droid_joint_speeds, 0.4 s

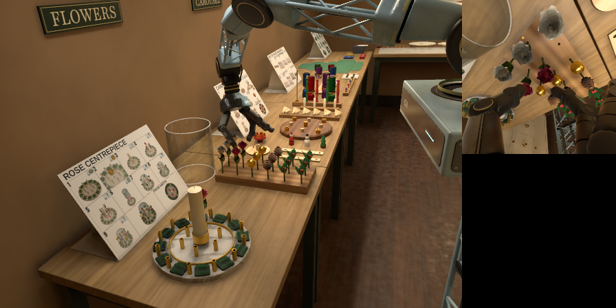R joints 16 75 -44 69 50 71 80, 664 -457 170, -15 22 -96, -83 -56 1, 49, tips 0 -37 175, 30 125 156, 0 35 178, -30 122 159. Torso joints 732. Camera 377 817 692, 23 -88 -41, -97 -22 -7

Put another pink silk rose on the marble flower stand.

[0.07, 0.10, 0.04, -0.11, 0.01, -0.03, 0.00, 0.68, 0.000, 0.000, 0.000, 0.000, 0.000, 0.000, 0.000, 0.000, 0.000, 0.000, 0.000, 0.000, 0.001]
